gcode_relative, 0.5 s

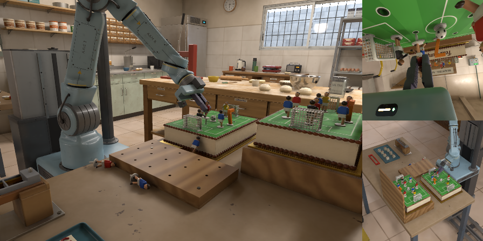R 435 251 123, 74 0 -67, 0 100 0, 9. Base. Camera 864 -382 286, -62 73 -27, 76 65 1

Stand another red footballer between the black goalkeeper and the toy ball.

G91 G1 X-0.2 Y-0.2 Z-12.8 A0.0 B0.0 C0.0 S0.0
